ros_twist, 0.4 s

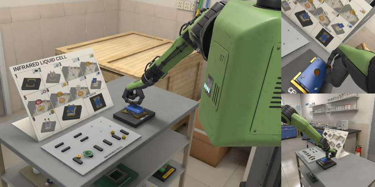R 199 -720 46, 0 0 -100, 84 -55 0, 2, tips 15 34 107, 21 58 108, 7 44 75, -10 40 66. Base. Camera 320 457 658, -12 -90 -42, -99 10 7

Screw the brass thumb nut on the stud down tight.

twist: {linear: {x: 0.000, y: 0.000, z: 0.000}, angular: {x: 0.00, y: 0.00, z: 0.00}}
gripper: {position: 0.005}
thumb: {thumb_x: 0.004, thumb_y: -0.019, thumb_z: 0.006}
index: {index_x: -0.004, index_y: 0.021, index_z: 0.007}
middle: {middle_x: 0.000, middle_y: 0.000, middle_z: 0.000}
ring: {ring_x: 0.000, ring_y: 0.000, ring_z: 0.000}
cmd_vel: {linear: {x: 0.000, y: 0.000}, angular: {z: 0.000}}
